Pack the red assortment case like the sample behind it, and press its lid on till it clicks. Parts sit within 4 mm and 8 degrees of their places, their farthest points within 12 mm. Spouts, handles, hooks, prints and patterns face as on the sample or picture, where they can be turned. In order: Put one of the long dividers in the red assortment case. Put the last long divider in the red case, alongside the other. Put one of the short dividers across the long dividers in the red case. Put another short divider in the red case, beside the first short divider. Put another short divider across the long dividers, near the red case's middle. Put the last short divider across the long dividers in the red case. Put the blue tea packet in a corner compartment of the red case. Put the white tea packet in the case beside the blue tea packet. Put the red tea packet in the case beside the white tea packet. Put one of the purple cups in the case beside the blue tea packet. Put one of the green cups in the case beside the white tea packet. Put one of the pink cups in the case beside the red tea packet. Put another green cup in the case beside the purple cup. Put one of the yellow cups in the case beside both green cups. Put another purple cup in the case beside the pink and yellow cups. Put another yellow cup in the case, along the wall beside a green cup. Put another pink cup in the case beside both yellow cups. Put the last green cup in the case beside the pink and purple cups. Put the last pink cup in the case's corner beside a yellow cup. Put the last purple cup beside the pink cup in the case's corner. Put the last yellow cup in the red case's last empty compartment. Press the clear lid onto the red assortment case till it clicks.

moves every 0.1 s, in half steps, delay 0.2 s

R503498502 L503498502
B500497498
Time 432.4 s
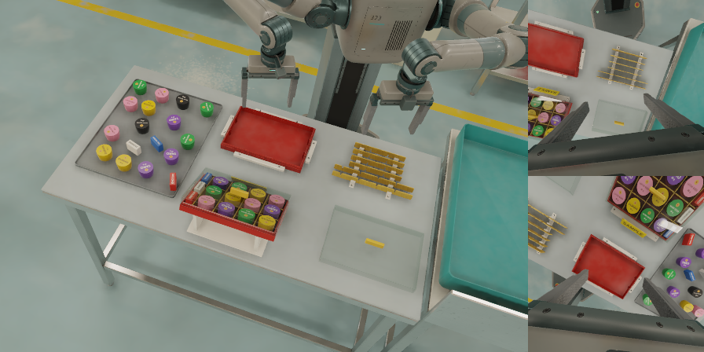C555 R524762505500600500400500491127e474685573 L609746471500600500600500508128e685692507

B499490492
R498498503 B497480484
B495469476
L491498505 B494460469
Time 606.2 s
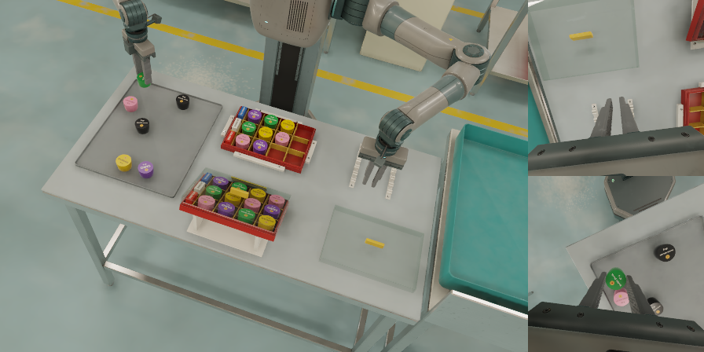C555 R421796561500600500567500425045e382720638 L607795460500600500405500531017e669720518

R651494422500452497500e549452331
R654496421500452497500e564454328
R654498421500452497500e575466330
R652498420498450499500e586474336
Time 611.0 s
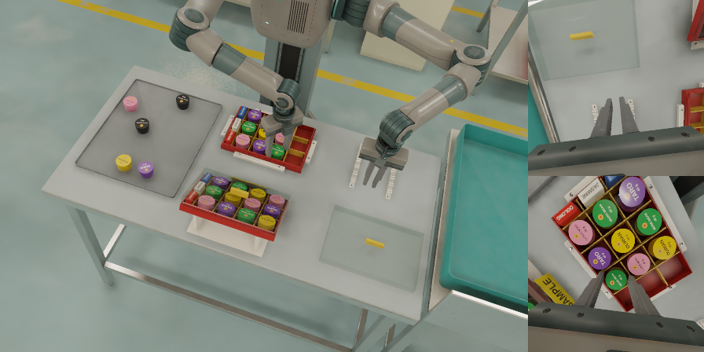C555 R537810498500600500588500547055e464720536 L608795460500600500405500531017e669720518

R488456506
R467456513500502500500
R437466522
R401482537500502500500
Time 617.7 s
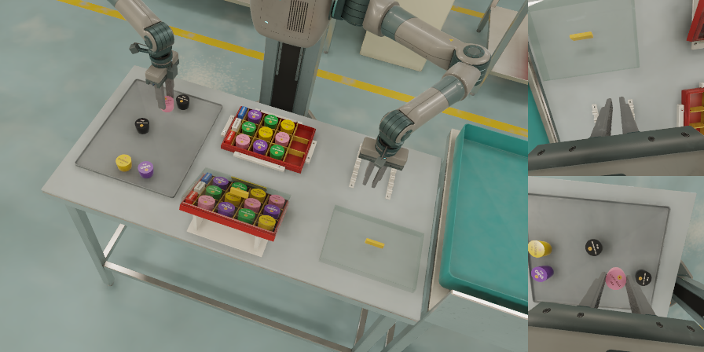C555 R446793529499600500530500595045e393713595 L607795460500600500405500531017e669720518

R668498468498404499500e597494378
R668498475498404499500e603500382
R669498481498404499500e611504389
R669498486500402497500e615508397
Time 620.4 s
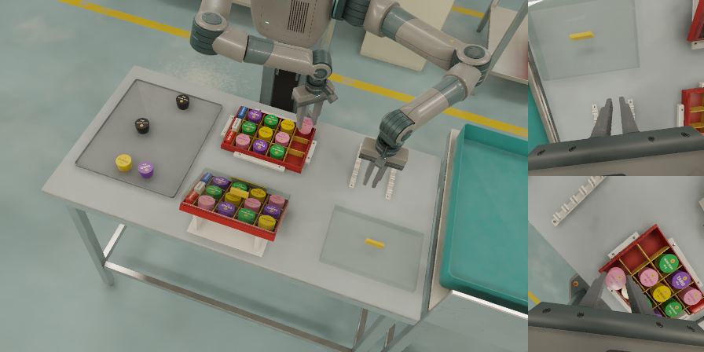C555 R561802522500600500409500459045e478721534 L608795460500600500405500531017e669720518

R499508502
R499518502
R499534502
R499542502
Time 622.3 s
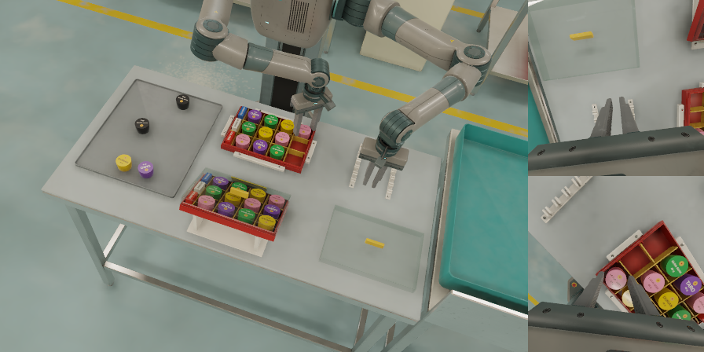C555 R561810522500600500409500459055e479725533 L608795460500600500405500531017e669720518

R432466493500540500500
R393482488500560500500e401478520
R357492483500572500500e373480531
R335496479500580500500
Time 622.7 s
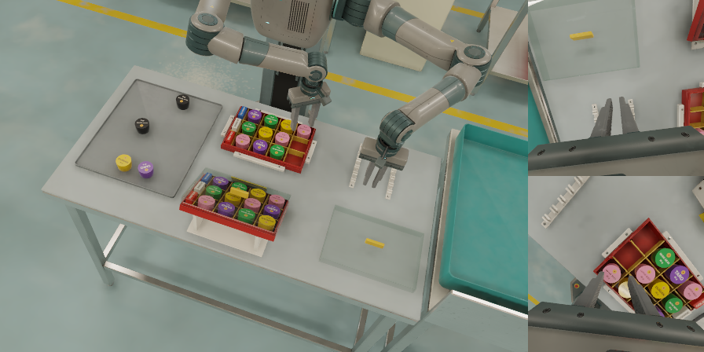C555 R556803521500600500405500469055e473721534 L608795460499600500405500531017e669720518

R324498476500582500500
R324500470500584500500
R326498464500584500500
R326498460502584501500e384498565
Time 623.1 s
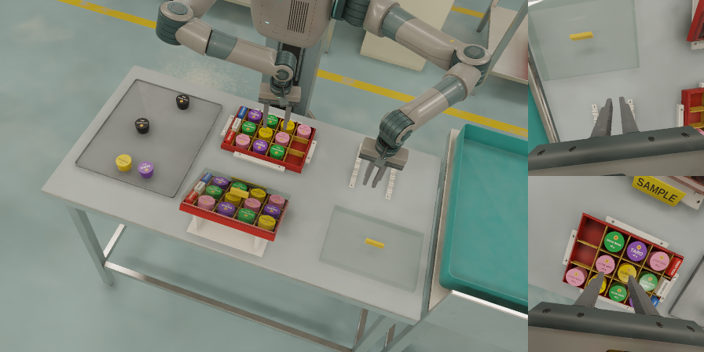C555 R531802518500600500401500513055e450718540 L607795460500600500405500531017e669720518

R329498454502584501500e396498566
R332498446502584501500e412500561
R334500440500584500500
R336498432499584502500
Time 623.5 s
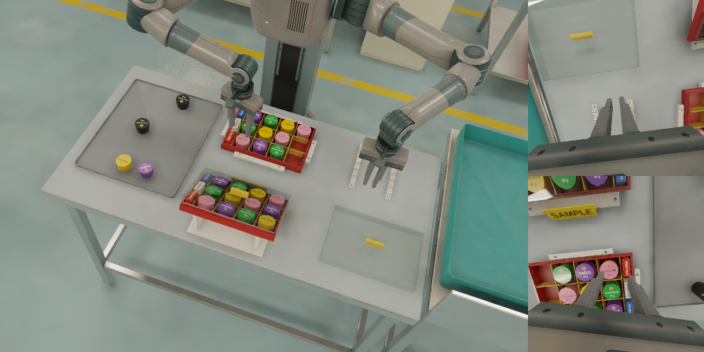C555 R502802511501600500419500558055e429718552 L608795460500600500405500531017e669720518

R338500426499584502500
R341498418499584502500
R343500415499584502500
R350498413499584502500
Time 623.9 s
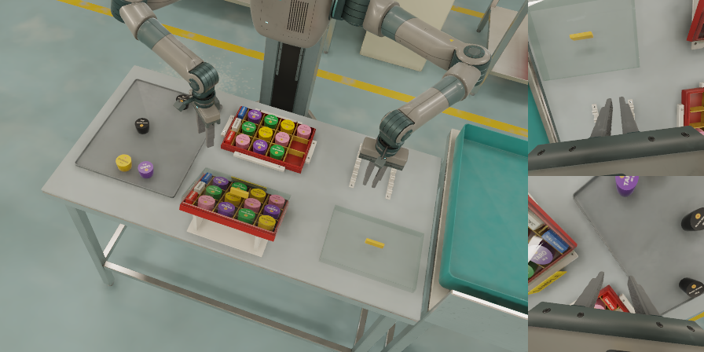C555 R474802499501600500457500590055e417719561 L607795460500600500405500531017e669720518

R359500414499582502500e516512482
R377502421499572502500
R397506431499560502500
R422510447499542502500
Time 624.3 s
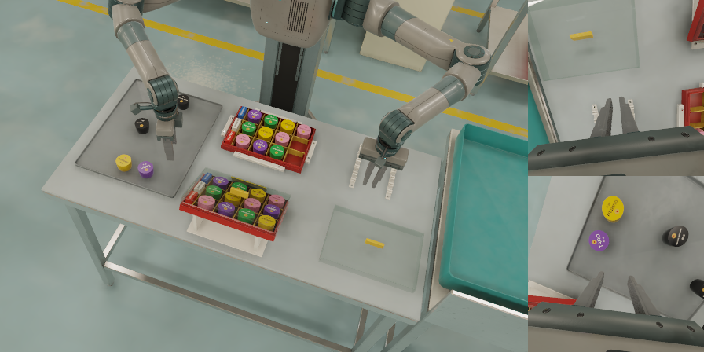C555 R448803484501600501505499600055e415722562 L607795460500600500405500531017e669720519

R448512465498526503500
R472512481
R487508490
R495504496
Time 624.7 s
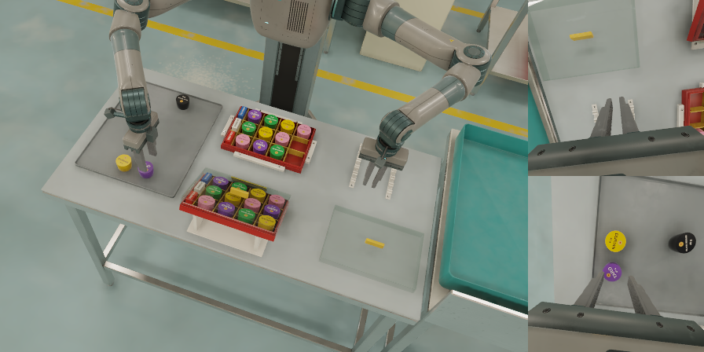C555 R433804474501600501534499594055e419725558 L608795459500600500405500531017e669720519

R500500500500500500500
hold
R500498503
hold
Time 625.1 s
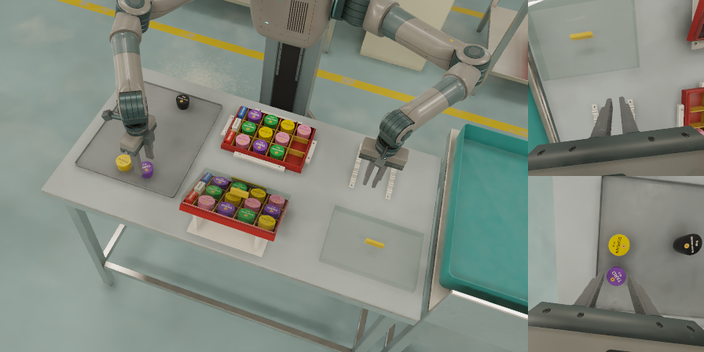C555 R431806473500600500535500594055e420726557 L608795460500600500405500531017e669720519

hold
R498510503
R498520503
R498526503
R499524502
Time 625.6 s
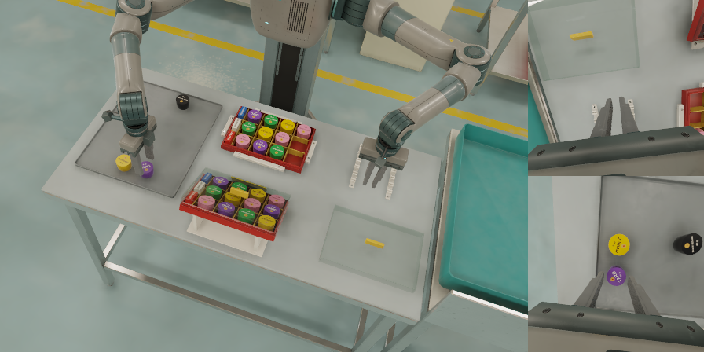C555 R431806473500600500535500594055e420726557 L608795460500600500405500531017e669720519

hold
hold
hold
hold
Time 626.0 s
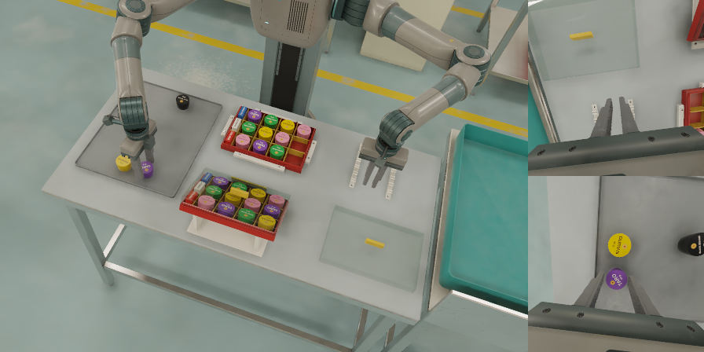C555 R431810473500600500535500594055e420728557 L608795460500600500405500531017e669720519

R500498503500500500497
R500498503500500500496
R500498503500500500497
hold
R498498503500500500497
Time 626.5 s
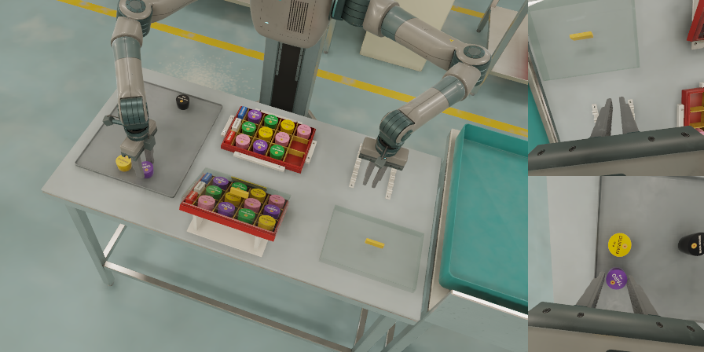C555 R431810473500600500535500594049e421728556 L608795460500600500405500531017e669720519

hold
R498498503500500500497
hold
R500494503
R500488503
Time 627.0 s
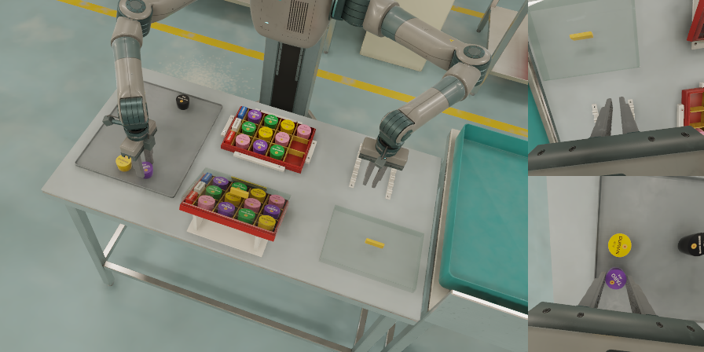C555 R431810473500600501535499594046e421728556 L608795460500600500405500531017e669720519

R504468505
R508440509497502500500
R528418519498506499500
R558408537500512500500
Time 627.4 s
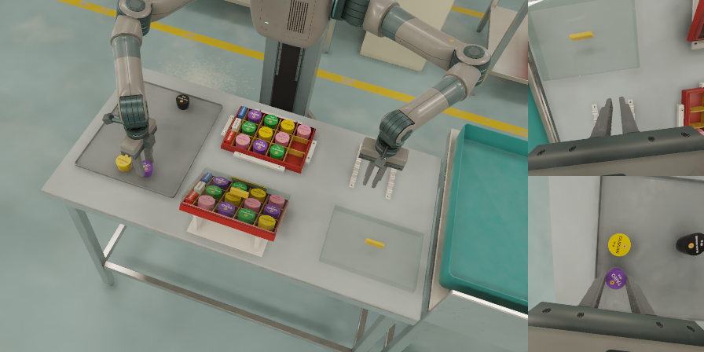C555 R432808473500600501535499594045e421728556 L608795460500600500405500531017e669720519

R594416555500518500500
R622436571500522500500
R642458581500526500500e500454510
R653478583501526498500e514460498
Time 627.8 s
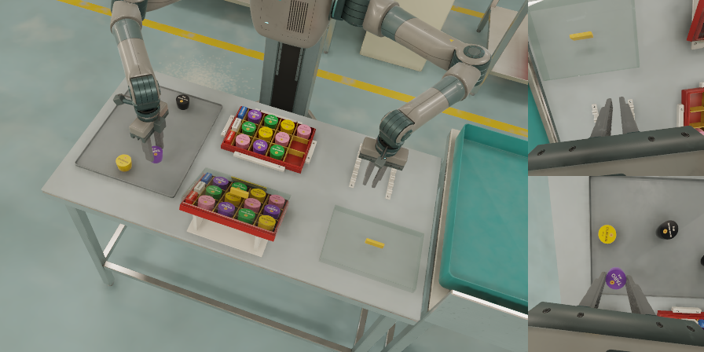C555 R445792480500600499544501590045e417716561 L608795460500600500405500531017e669720519

R660492580501526498500e531464483
R664498576501526498500
R666500570501526498500
R666500562501526498500
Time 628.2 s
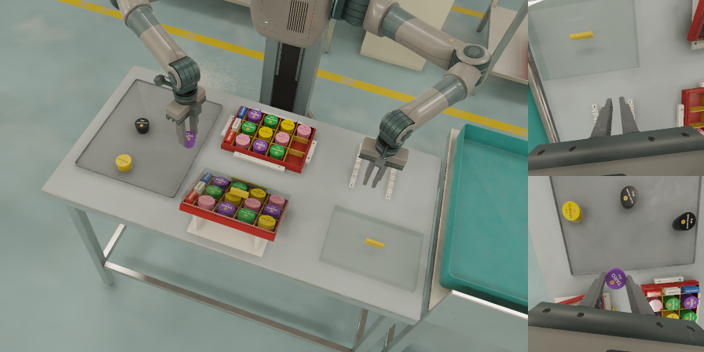C555 R468790492499600499555501583045e419710562 L608795460500600500405500531017e669720519

R668500554501526498500
R671498546501526498500
R672498539501526498500e612482440
R674498533501526498500e624484441
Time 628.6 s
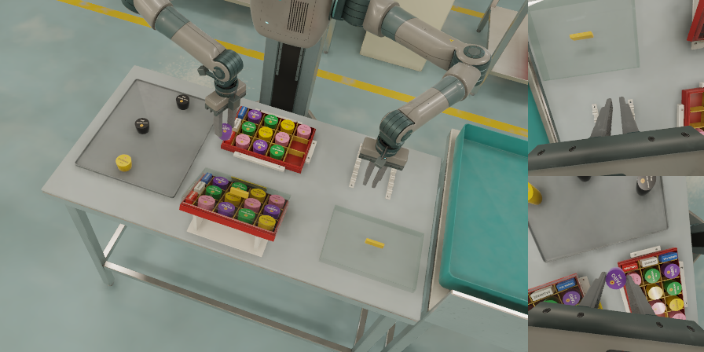C555 R496790501499600499568501574045e429706555 L608795460500600500405500531017e669720518

R675504526500526497500e634488444
R673512522500526497500
R662524516500524497500
R645536511500522497500
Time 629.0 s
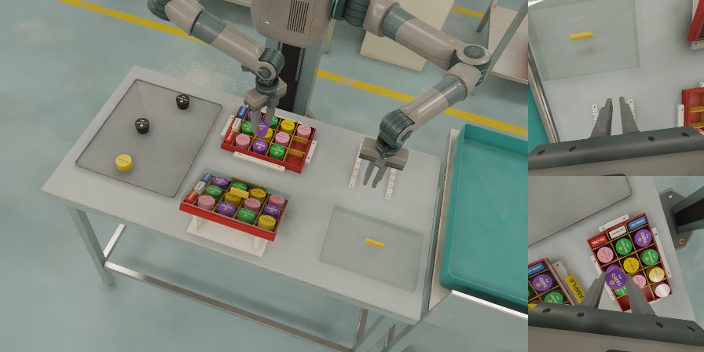C555 R526790506499600500578501562045e449702545 L608795460500600500405500531017e669720518

R620542509500518500500
R591544507500514500500
R562538505498508499500
R535530504
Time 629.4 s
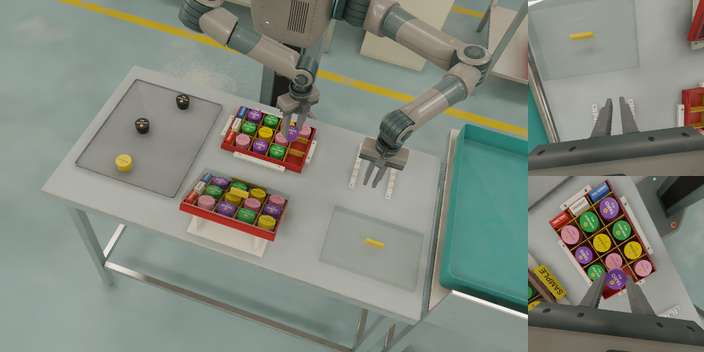C555 R550797508499600501585500552045e472705538 L608795460500600500405500531017e669720518

R516522502
hold
R500506503
hold
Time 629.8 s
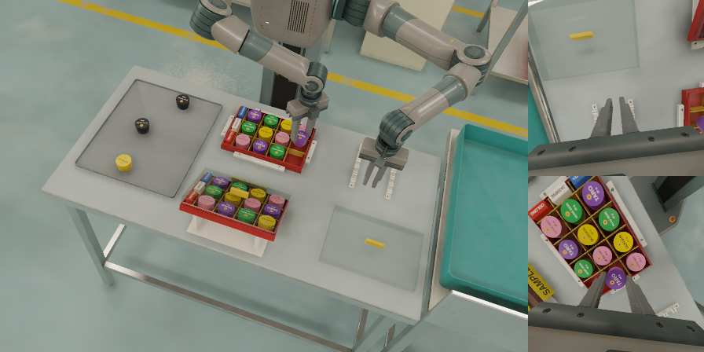C555 R556802508500600500587500550045e480709536 L608795460500600500405500531017e669720518

hold
hold
R500506500
R500518500
R500532500
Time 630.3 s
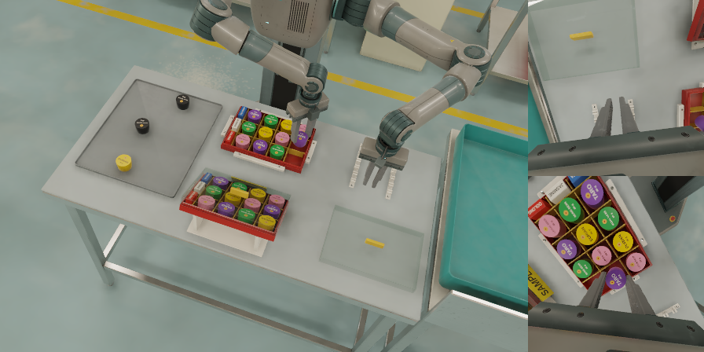C555 R556803508500600500587500550045e480709536 L608795460500600500405500531017e669720518

R499540502
R500536503
R500524503
hold
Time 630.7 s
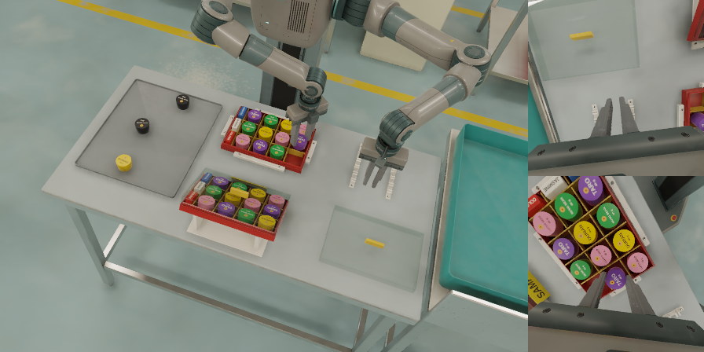C555 R557807508500600500587500550045e480712535 L608795460500600500405500531017e669720518

hold
R498500503
hold
hold
R499500502500500500510
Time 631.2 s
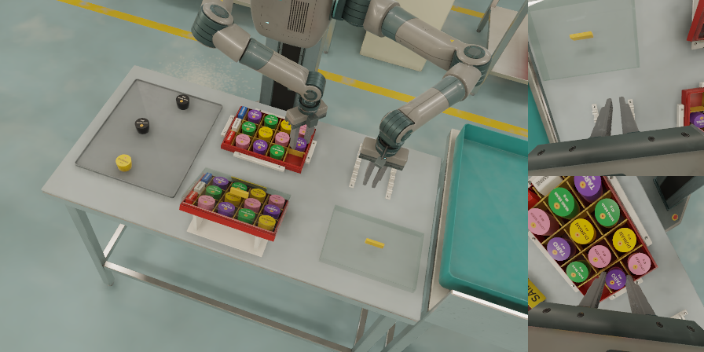C555 R557810508500600500587500550045e481714534 L608795460500600500405500531017e669720518

hold
hold
hold
R499492504
